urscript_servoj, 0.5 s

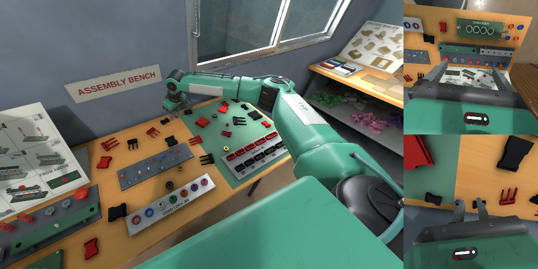R joints 81 31 -87 78 79 -74 18, 729 -155 58, 19 11 -97, -49 87 0, 28. L joints 101 82 -74 127 -71 111 -132, 386 401 286, -1 0 -100, 0 100 0, 110. Torso joints 560. Base. Camera 127 -32 570, 61 -28 -74, -42 -91 0
servoj([1.4151, 0.5372, -1.5171, 1.3622, 1.3773, -1.3000, 0.3204]) # right
rq_move(189) # right
servoj([1.7647, 1.4381, -1.2831, 2.2142, -1.2425, 1.9343, -2.3012]) # left
rq_move(0) # left
set_torso([0.560])
set_base([0.000, 0.000, 0.0000])

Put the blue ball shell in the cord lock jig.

servoj([1.3928, 0.4819, -1.5073, 1.1724, 1.3482, -1.2425, 0.3324]) # right
servoj([1.7649, 1.4390, -1.2829, 2.2150, -1.2419, 1.9342, -2.3010]) # left
set_base([0.000, 0.000, -0.0002])
